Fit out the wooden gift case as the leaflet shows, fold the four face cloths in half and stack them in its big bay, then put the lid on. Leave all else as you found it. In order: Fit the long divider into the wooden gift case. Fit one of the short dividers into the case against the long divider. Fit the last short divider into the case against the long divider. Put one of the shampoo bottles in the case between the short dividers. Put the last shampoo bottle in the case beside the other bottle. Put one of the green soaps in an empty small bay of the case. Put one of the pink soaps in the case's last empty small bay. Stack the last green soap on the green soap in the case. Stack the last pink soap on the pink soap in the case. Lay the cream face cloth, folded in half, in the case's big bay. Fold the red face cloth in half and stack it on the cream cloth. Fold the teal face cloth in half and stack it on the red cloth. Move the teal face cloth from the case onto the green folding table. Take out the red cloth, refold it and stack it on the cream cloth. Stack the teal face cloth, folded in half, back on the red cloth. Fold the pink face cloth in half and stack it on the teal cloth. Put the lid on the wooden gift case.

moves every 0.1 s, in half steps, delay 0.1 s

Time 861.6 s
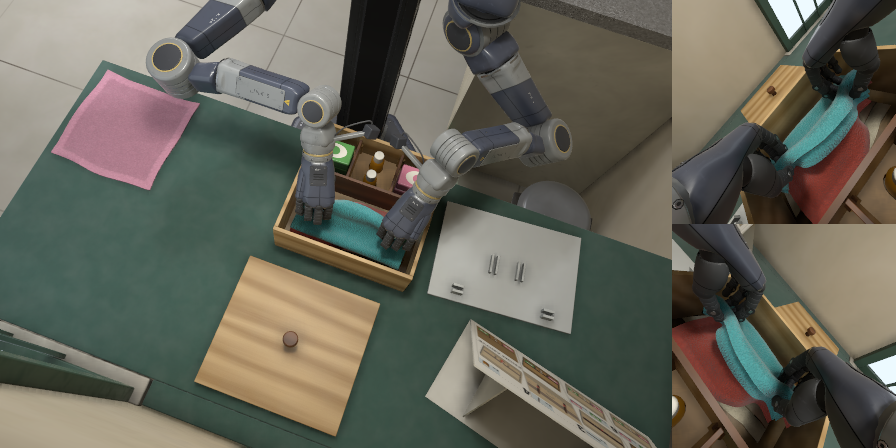C568 R507761359500600500501500400021t516530625i521566626m504566625r487566621l472567609e433719413 L545761346500600500563500577005t517458622i521437626m505438625r488444621l472442609e626744394

Rm500501500l500502500
R500498502t500499500
Rt500501500
Rt500502500
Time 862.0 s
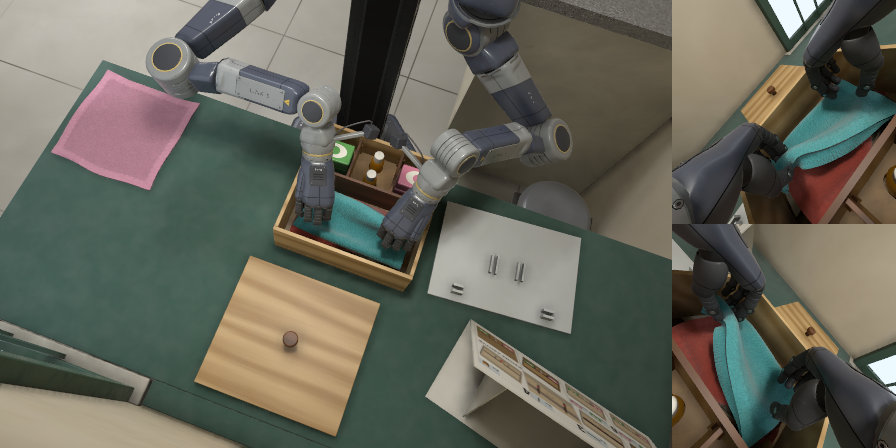C568 R507761359500600500501500400026t515526625i521567625m504567625r487567621l472569609e433719413 L545761346500600500563500577005t517458622i521437626m505438625r488444621l472442609e626744394

Ri500500501
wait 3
R498488502r500501500l500501500 L498494502
R496478502t500498500i500501500m500501500r500502500l500502500 L496488502
R494468499 L496482502
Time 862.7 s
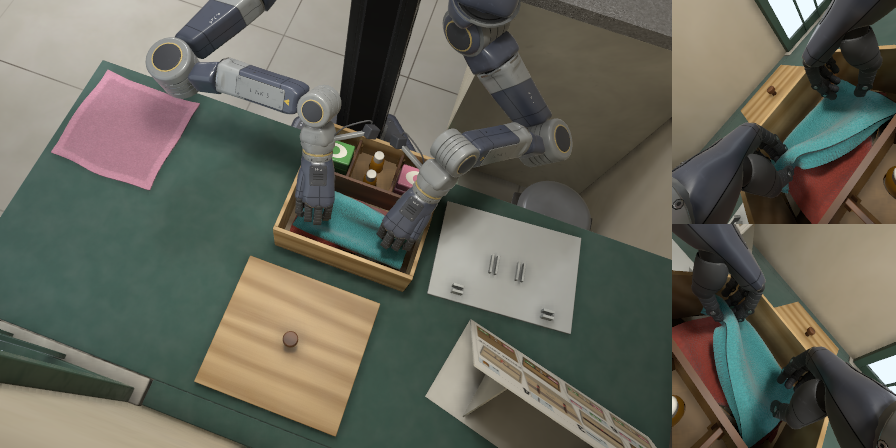C568 R507759359500600500501500400025t515527625i521567626m504567625r487567621l472569609e433718413 L544760346500600500563500577005t517458622i521437626m505438625r488444621l472442609e626743393

R492460497t500497500i500503500m500503500r500502500l500502500 L496480500
R492456497 L494478499
R488454499t500498500i500503500m500503500r500502500l500503500e494472499 L494476501
R480456500r500502500 L494474501
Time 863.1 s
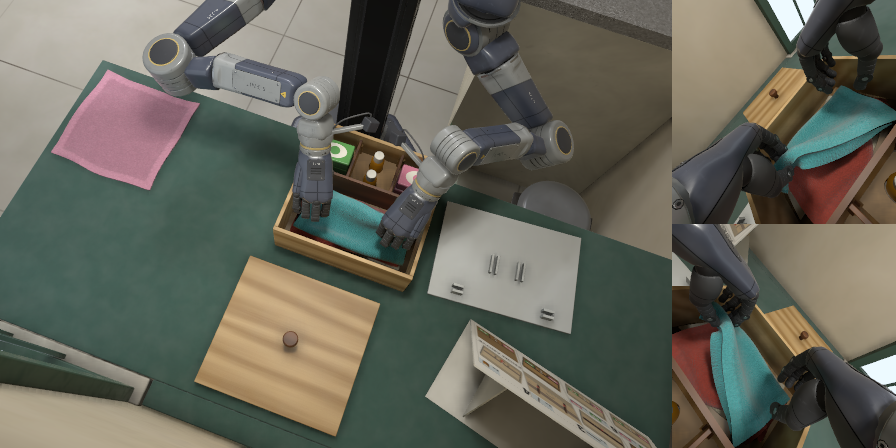C568 R506751358500600500501500400031t515524625i521570626m504570625r487570621l472572609e432714412 L543756346500600500563500577005t517458622i521437626m505438625r488444621l472442609e625740389

R472458503500498500500t500498500i500502500m500502500r500503500l500503500 L492474503
R467462506 L492474503
R463464508t500497500i500502500m500502500r500503500l500502500 L492474501
R461466508m500502500 L492474501
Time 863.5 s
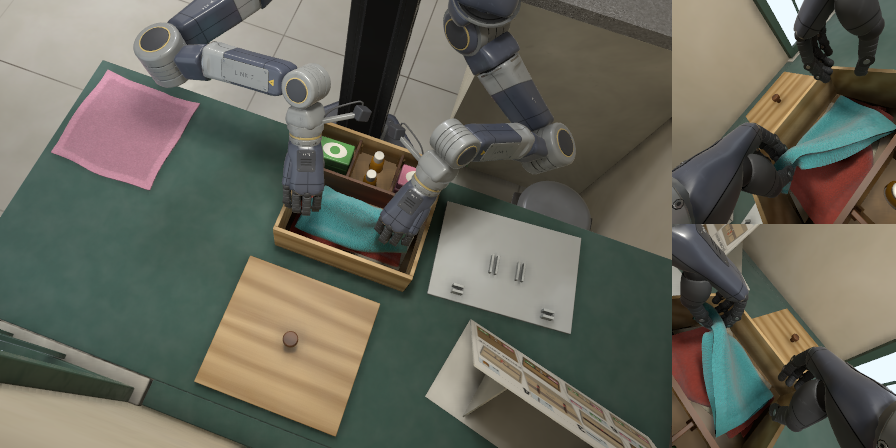C568 R499742358500600500502500400035t515522625i521572626m504572625r487573621l472575609e428710416 L542750346500600500563500577005t517458622i521437626m505438625r488444621l472442609e624737386

R463466508t500497500i500502500m500502500r500502500l500502500 L492476503
R465468506m500502500e480484520 L492478503
R467472506i500502500r500501500l500502500e484482518 L492478503
R473476505 L494482501
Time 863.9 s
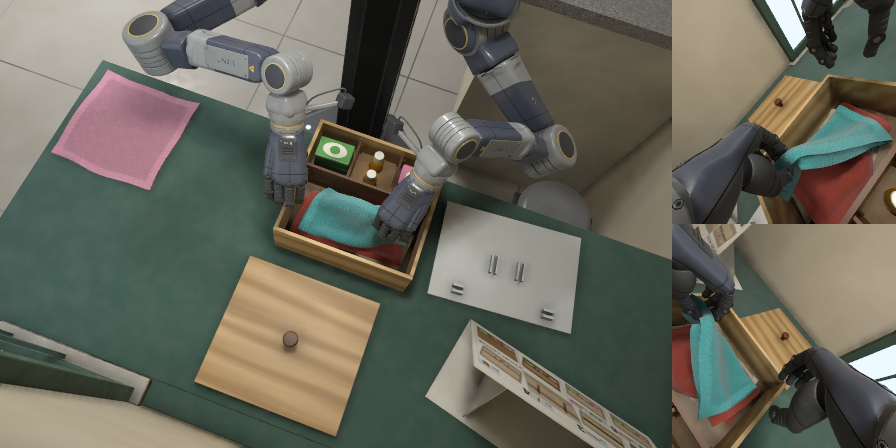C568 R492735359500600500502500400040t514519625i521574626m504574625r487575622l472577609e423707421 L540746346500600500563500577005t517458622i521437626m505438625r488444621l472442609e622733382

R481482504 L496488502
L498494502
R498496502 L500496502
hold
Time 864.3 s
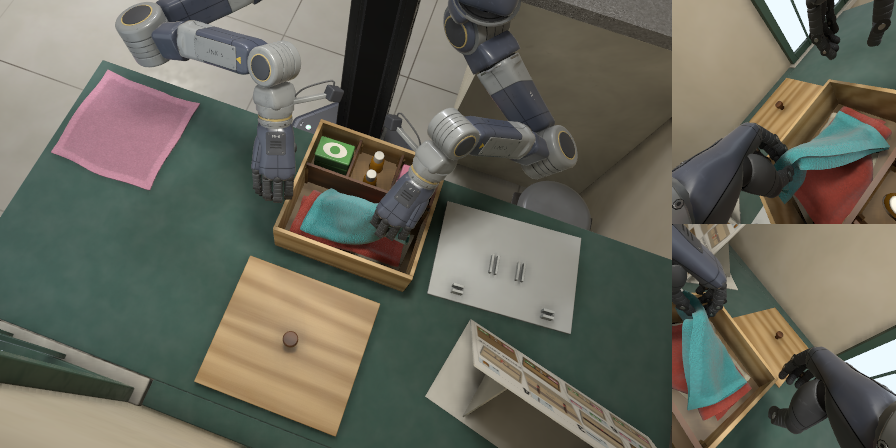C568 R488732360500600500502500400041t514519625i521575626m504575625r487575622l472578609e422706422 L539743346500600500563500577005t517458622i521437626m505438625r488444621l472442609e621732381

hold
R498498504 L496490504
R496496502 L489480505
R492494501 L481470506
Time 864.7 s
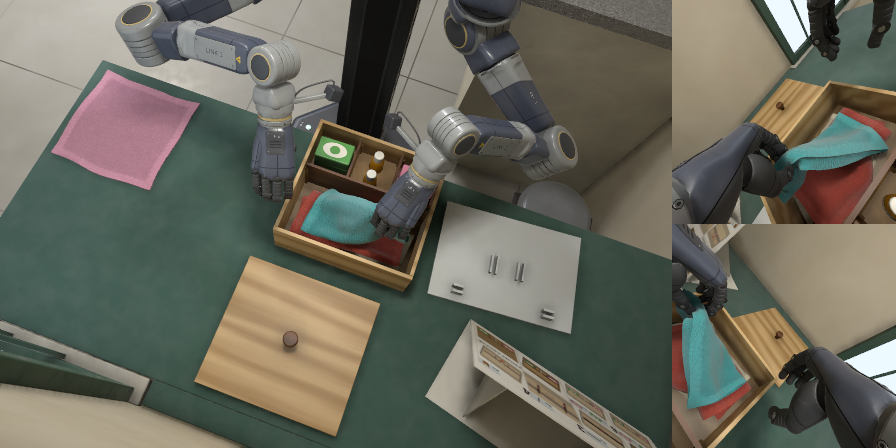C568 R488732360500600500502500400041t514519625i521575626m504575625r487575622l472578609e422706422 L538741346500600500563500577005t517458622i521437626m505438625r488444621l472442609e621731380

R490494501 L477462508e481466470
R490492501 L477454508498500498500e478454465
R488490501 L475450507
R488490501 L475448507
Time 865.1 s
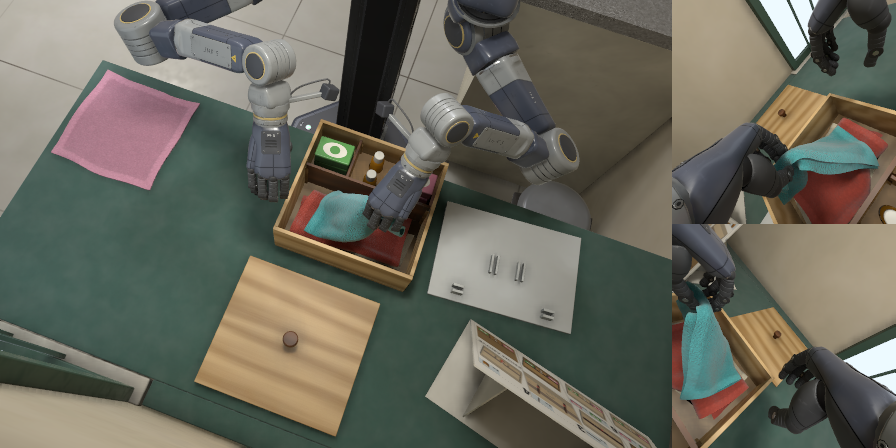C568 R486730360500600500502500400041t514519625i521575626m504575625r487575622l472578609e421706423 L533732347501600500563500577005t517458622i521437626m505438625r488444621l472442609e616722373

R488492501 L477446504498500502500
R488492501 L477446504
R488490501 L480446502498500502500
R488490501 L482446498496500502500
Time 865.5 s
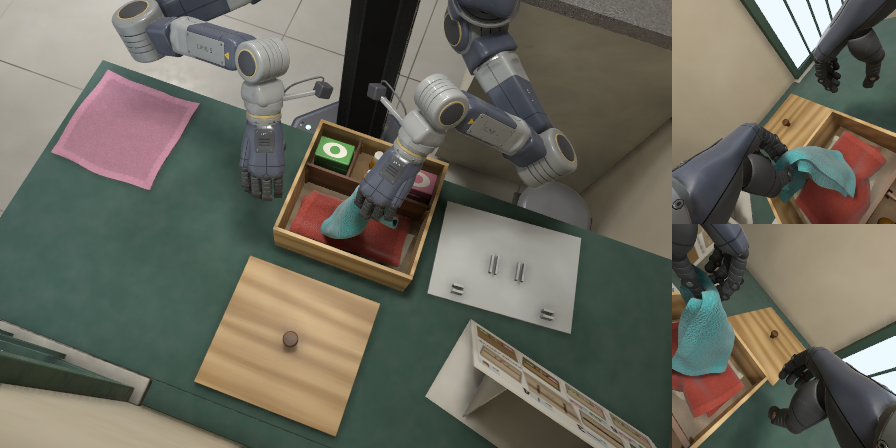C568 R483729359500600500502500400041t514519625i521575626m504575625r487575622l472578609e420706425 L528721347500600498563501577005t517458622i521437626m505438625r488444621l472442609e610714368

R488490501 L485446494496500502500e481454488
R488490501 L485446490496500502500e483454490
R488492501 L488448485496500502500e481466490
R488492501 L490452479496500502500e481470490
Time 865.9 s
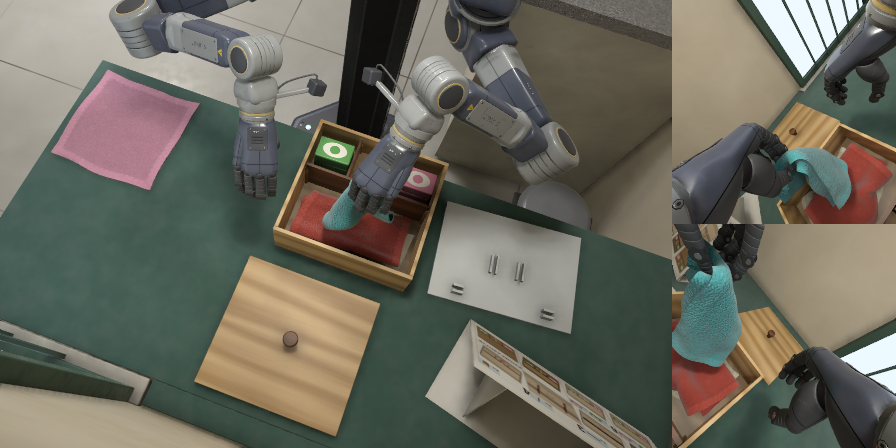C568 R480727359500600500501500400041t514519625i521575626m504575625r487575622l472578609e419705426 L525709344499600495563504577005t517458622i521437626m505438625r488444621l472442609e606705366

R490490501 L490454477496500502500
R490490501500502500500 L492456479496500502500
R492494503 L494462483496500502500
R494494501 L496470485496500502500
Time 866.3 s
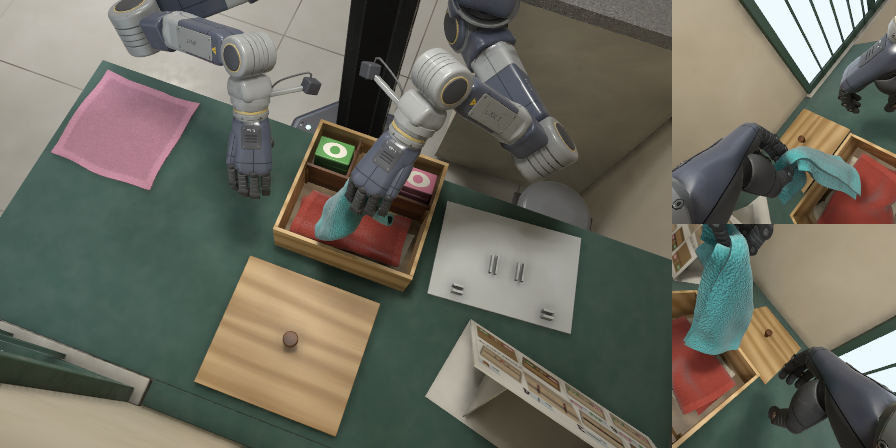C568 R478725359500600500501500400041t514519625i521575626m504575625r487575622l472578609e418705427 L523700339498600493563507577005t517458622i521437626m505438625r488444621l472442609e602699364

R496496502 L497478490
R498498502 L498486496498500502500
R500498502
hold
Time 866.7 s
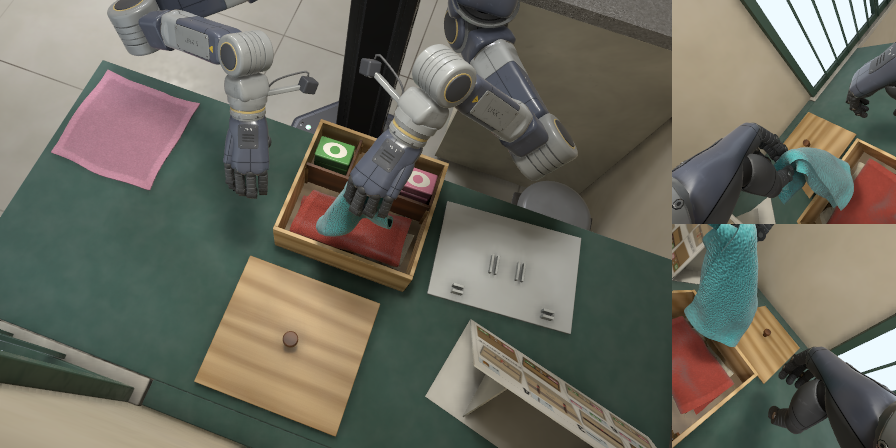C568 R477725359500600500501500400041t514519625i521575626m504575625r487575622l472578609e418705427 L522697337497600492563508577005t517458622i521437626m505438625r488444621l472442609e601697364

hold
hold
L500500502
R502500502
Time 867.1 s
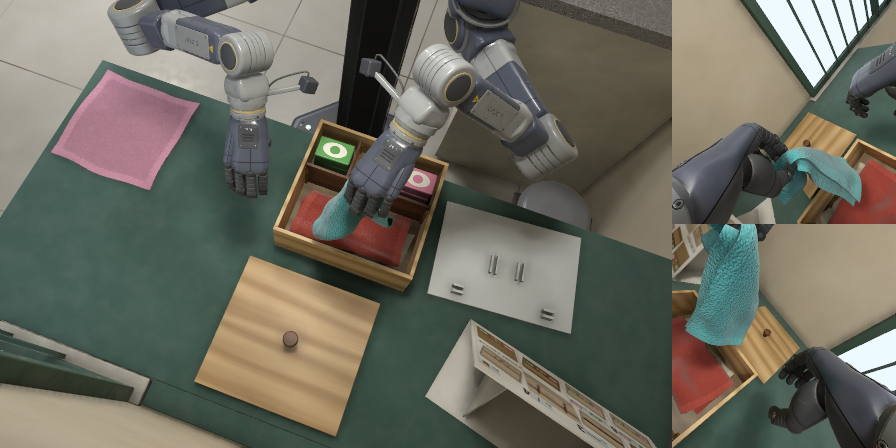C568 R477725359500600500501500400041t514519625i521575626m504575625r487575622l472578609e418705427 L522697337497600492563508577005t517458622i521437626m505438625r488444621l472442609e601697364

L500500502
L502500502
hold
hold
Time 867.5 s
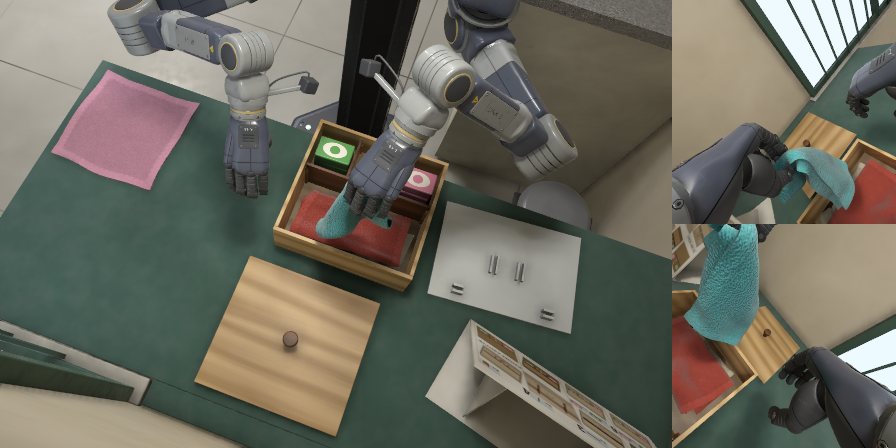C568 R477725359500600500501500400041t514519625i521575626m504575625r487575622l472578609e418705427 L523698337497600492563508577005t517458622i521437626m505438625r488444621l472442609e601697364

hold
hold
hold
hold
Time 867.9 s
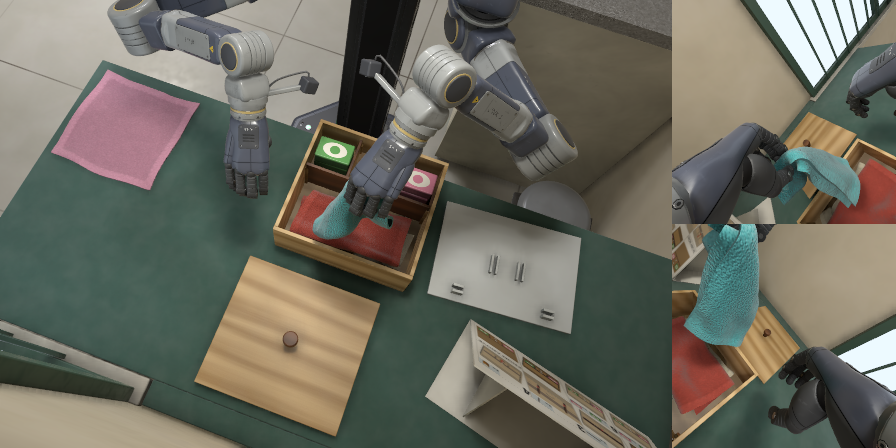C568 R477725359500600500501500400041t514519625i521575626m504575625r487575622l472578609e418705427 L523698337497600492563508577005t517458622i521437626m505438625r488444621l472442609e601697364

hold
hold
hold
hold
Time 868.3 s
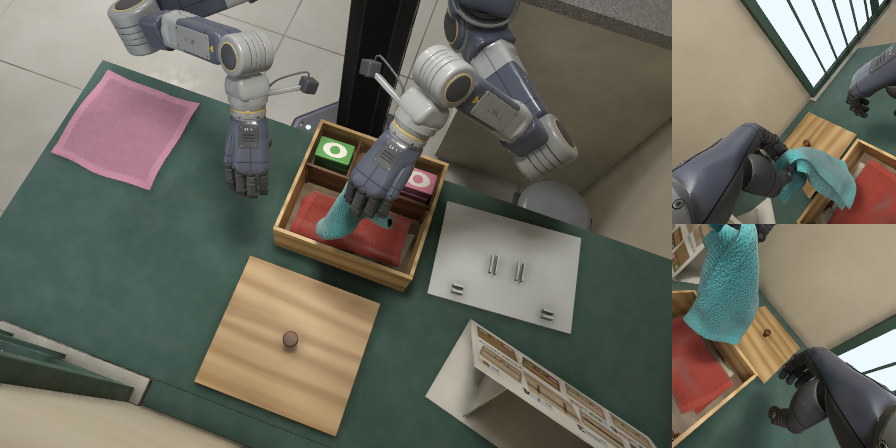C568 R477725359500600500501500400041t514519625i521575626m504575625r487575622l472578609e418705427 L523698337497600492563508577005t517458622i521437626m505438625r488444621l472442609e601697364

hold
hold
hold
hold
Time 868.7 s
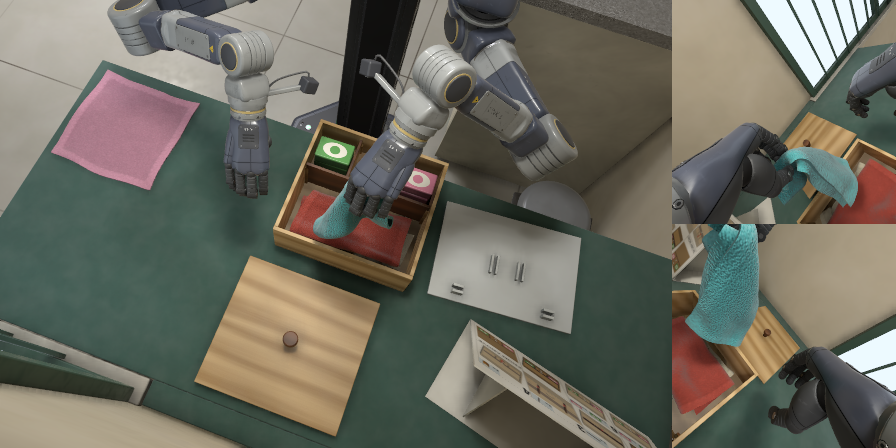C568 R477725359500600500501500400041t514519625i521575626m504575625r487575622l472578609e418705427 L523698337497600492563508577005t517458622i521437626m505438625r488444621l472442609e601697364

hold
hold
hold
hold
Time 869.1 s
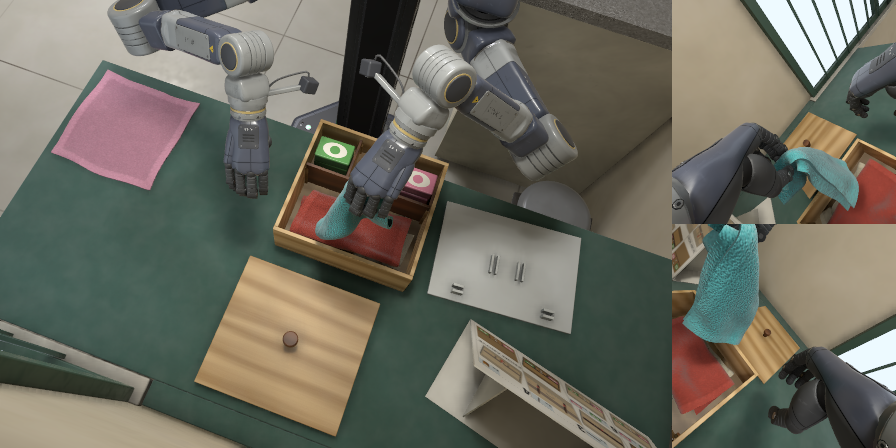C568 R477725359500600500501500400041t514519625i521575626m504575625r487575622l472578609e418705427 L523698337497600492563508577005t517458622i521437626m505438625r488444621l472442609e601697364

hold
hold
hold
R489496511e493496511 L489498509
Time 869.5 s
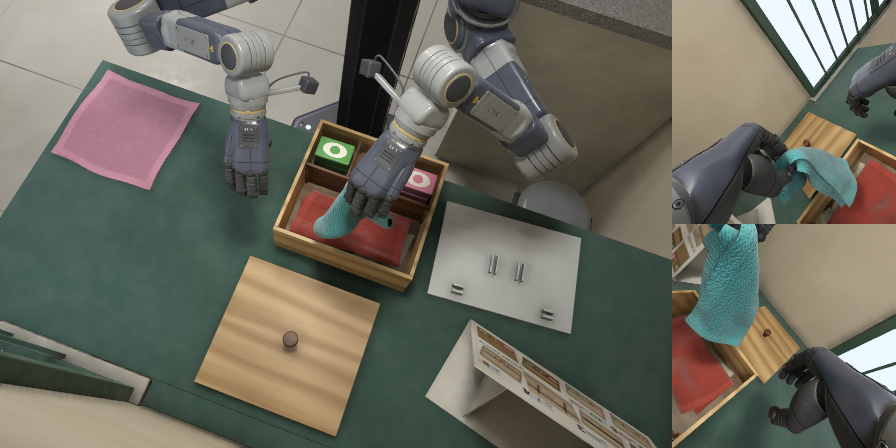C568 R477725359500600500501500400041t514519625i521575626m504575625r487575622l472578609e418705427 L523698337497600492563508577005t517458622i521437626m505438625r488444621l472442609e601697364

R476494521e483498526 L474498517502502498500
R462494532500502500500 L463498524502504498500
R452494537 L455496529502506498500
R445492542500504500500 L448496533502506498500
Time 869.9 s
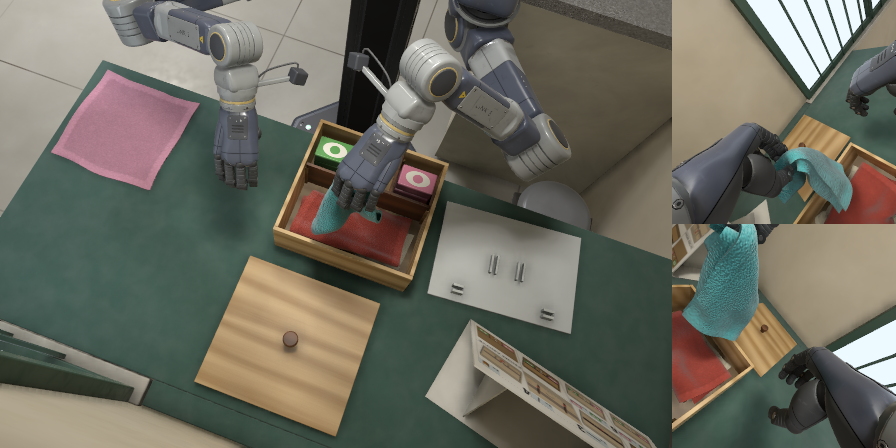C568 R470724364500600500500500400041t514519625i521575626m504575625r487575622l472578609e414706435 L515697342498600493565506575005t517458622i521437626m505438625r488444621l472442609e595695363

R440490548 L444494536502506500500e452478495
R434488551500504500500 L439492540504506500500
R432488553500504500500e478512572 L435492541504506498500
R430488555500504500500e482514574 L431494541504506498500
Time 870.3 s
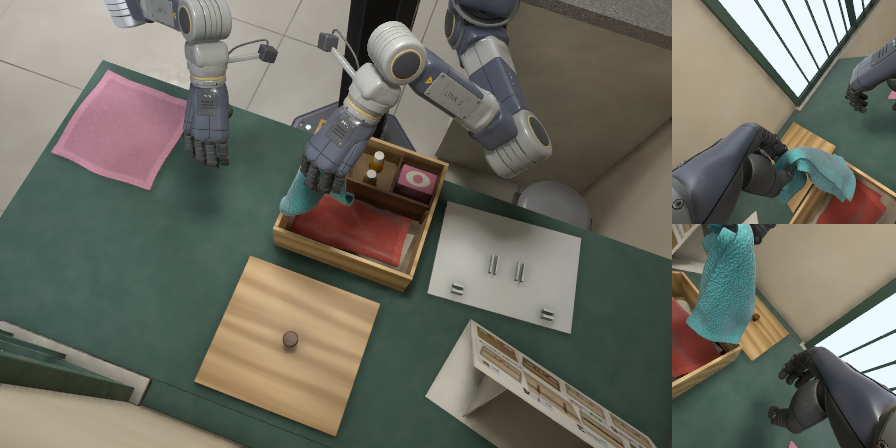C568 R455722375500600500497500400041t514519625i521575626m504575625r487575622l472578609e408709450 L502696350499600496569503572005t518458622i521437626m505438625r488444621l472442609e584691362

R430490555e486518577 L431494543504506500500
R430490555502504500500 L435494545502506500500
R432488553 L437494545502506500500
R432488553500504500500 L440498550502506500500
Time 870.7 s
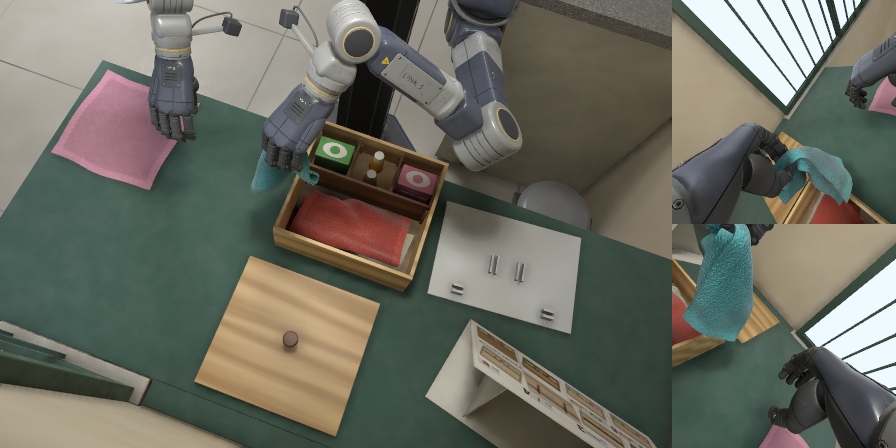C568 R440720386500600500494500400041t514519625i521575626m504575625r487575622l472578609e406714466 L486695359500600499572501569005t518458622i521437626m505438625r488444621l472442609e570687363

R432490555500504500500 L442500554502506500500e444486514
R432490555500506502500 L445502558502506500500e446484516
R434492555502506502500 L449504561
R433496557502508500500e510512555 L451506563500504500500
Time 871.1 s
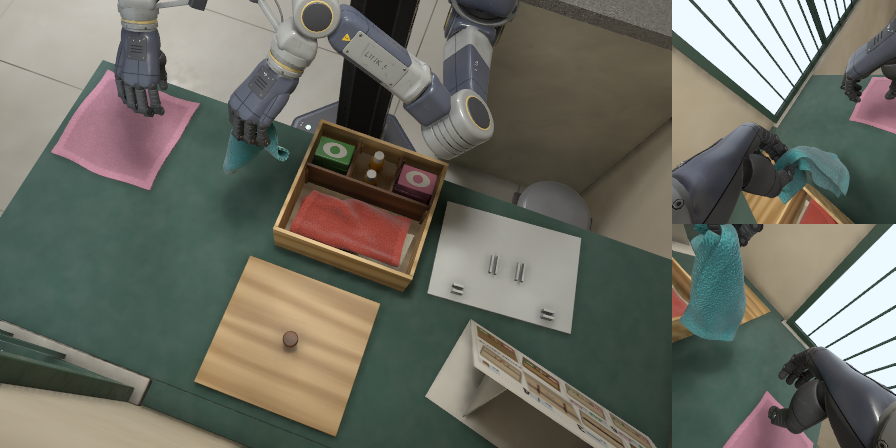C568 R424718398500600500490500400041t514519625i521575626m504575625r487575622l472578609e407718479 L474696372500600500575500567005t518458622i521437626m505438625r488444621l472442609e557684367

R435498557500510500500e514514556 L453506563500506502500
R435500559500510500500e516516552 L451506563
R437502560500510500500e517516546 L451506563500504502500
R437502560500512500500e517514544 L451506563500504500500
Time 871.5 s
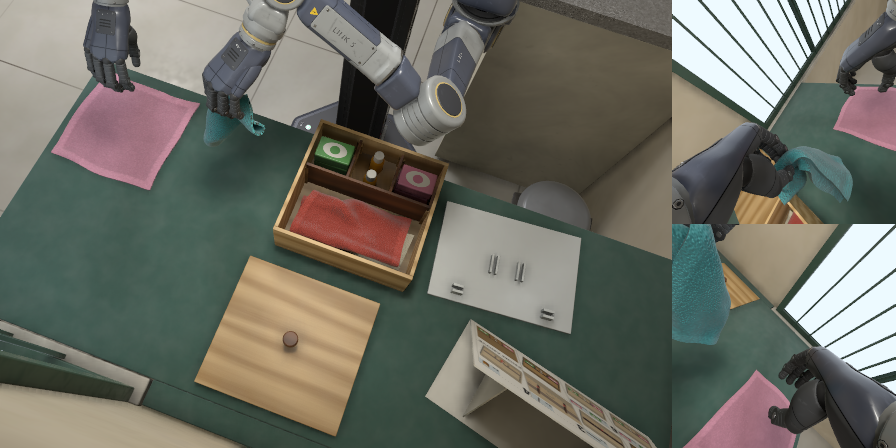C568 R409718411501600500483500401041t514519625i521575626m504575625r487575622l472578609e411722491 L462698385500600500577500564005t518458622i521437626m505438625r488444621l472442609e546683372

R435502559500512502500e518510540 L451504563500504500500
R437502560502512502500 L453504563500504502500
R439502558502512500500 L453506563500504502500
R444500554500510500500 L455512560500504500500
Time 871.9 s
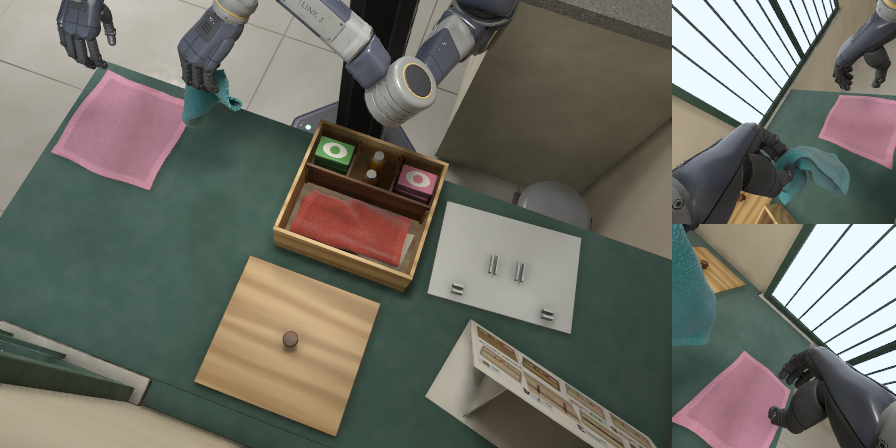C568 R395719424500600500474500403041t514519625i521575626m504575625r487575622l472578609e415724499 L451699399500600500579500562005t518458622i521437626m505438625r488444621l472442609e534681380

R448502551500510502500 L458518556500504500500
R455502545500508502500e510500519 L463528548
R460500538500508500500e508494519 L469536541500502502500
R468500531500506500500 L476542534
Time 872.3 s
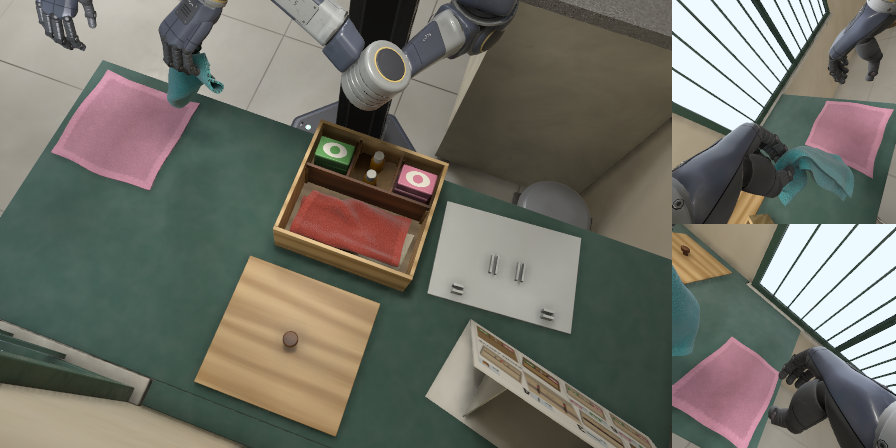C568 R384720433501600499468500405041t514519625i521575626m504575625r487575622l472578609e417724504 L442705409501600500580500560005t518458622i521437626m505438625r488444621l472442609e526684387

R477500524502504502500 L483546526e483518512
R489498513 L487546523e487516509
R499498506500502500500 L490542517
R504498502 L493534513
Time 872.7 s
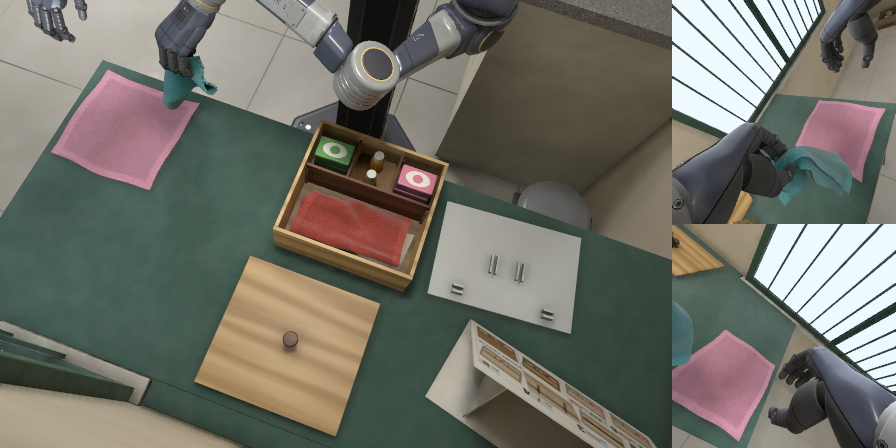C568 R380720437500600500466500406041t514519625i521575626m504575625r487575622l472578609e418724505 L438715414500600500580500560005t518458622i521437626m505438625r488444621l472442609e523688389

L495526511
L499514508
hold
hold
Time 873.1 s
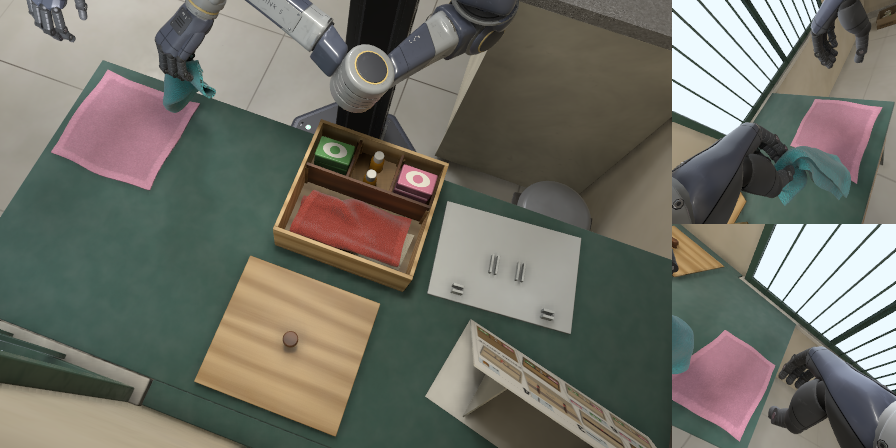C568 R380720437500600500466500406041t514519625i521575626m504575625r487575622l472578609e418724505 L437719416500600500580500560005t518458622i521437626m505438625r488444621l472442609e522690390

hold
R502498500
hold
L504496500
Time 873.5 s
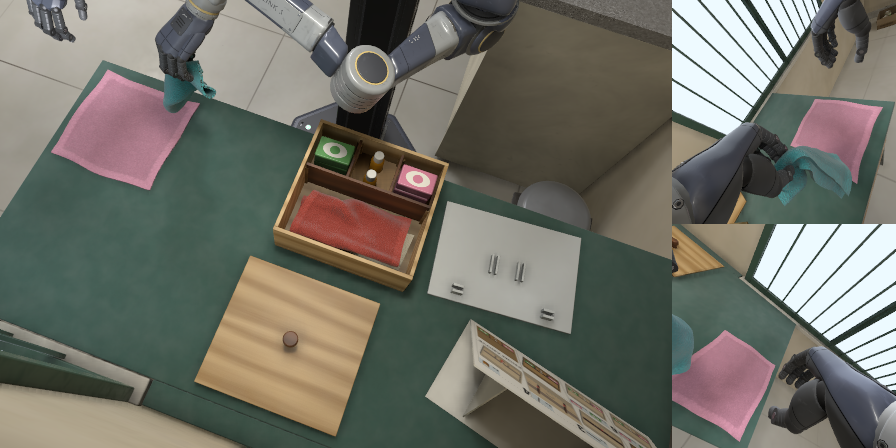C568 R380720436500600500466500406041t514519625i521575626m504575625r487575622l472578609e418724505 L437719415500600500580500560005t518458622i521437626m505438625r488444621l472442609e522690390

L506496501
hold
hold
hold
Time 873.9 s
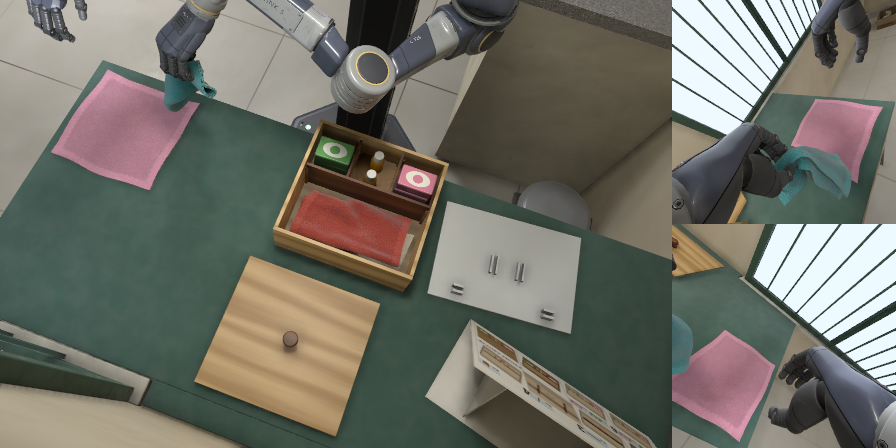C568 R380720436500600500466500406041t514519625i521575626m504575625r487575622l472578609e418724505 L438719415500600500580500560005t518458622i521437626m505438625r488444621l472442609e522690389

hold
hold
hold
hold
hold
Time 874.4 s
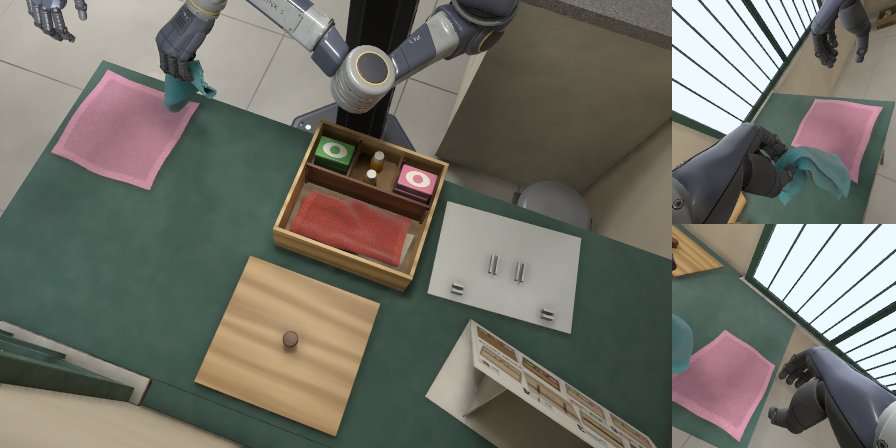C568 R380720436500600500466500406041t514519625i521575626m504575625r487575622l472578609e418724505 L437719415500600500580500560005t518458622i521437626m505438625r488444621l472442609e522690389

hold
hold
hold
hold
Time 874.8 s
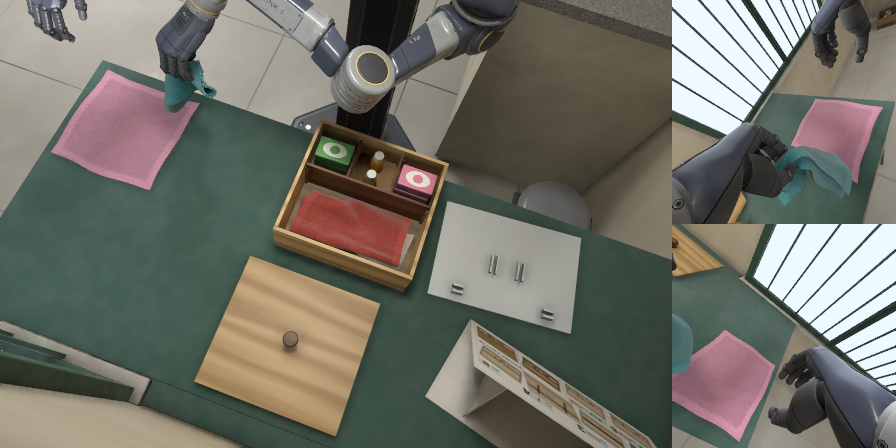C568 R380720436500600500466500406041t514519625i521575626m504575625r487575622l472578609e418724505 L437719415500600500580500560005t518458622i521437626m505438625r488444621l472442609e522690389

hold
hold
hold
hold
